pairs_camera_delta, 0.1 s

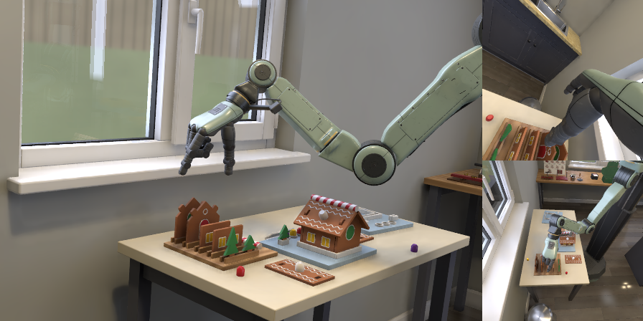R -83 19 1475, -18 96 23, -82 -2 -57, 74, tips 20 -7 149, 20 119 150, 8 52 90, -13 48 80. Base. Camera 501, 8 -98 -17

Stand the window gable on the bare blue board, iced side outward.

position x=-12 y=+2 z=+53 rotation rx=+3.1 ry=-7.7 rz=-0.8 thumb thumb_x=+0 thumb_y=+0 thumb_z=+0 index index_x=+0 index_y=+0 index_z=+0 middle middle_x=+0 middle_y=+0 middle_z=+0 ring ring_x=+0 ring_y=+0 ring_z=+0 | base forward=+0 left=+0 turn_left=+0.0
